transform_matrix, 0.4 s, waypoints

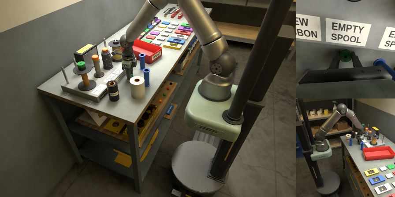R 535 -2 876, 0 0 -100, 21 -98 0, 36. Base. Camera 21 812 1546, 32 -67 -67, -91 -42 -1
matrix: 0.977 0.212 -0.001 0.535 0.212 -0.977 0.000 -0.002 -0.001 0.000 -1.000 0.876; gripper: 0.036
base: 0.000 0.000 0.000

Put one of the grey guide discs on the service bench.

matrix: 0.977 0.213 -0.001 0.535 0.213 -0.977 0.000 -0.002 -0.001 -0.001 -1.000 0.879; gripper: 0.054
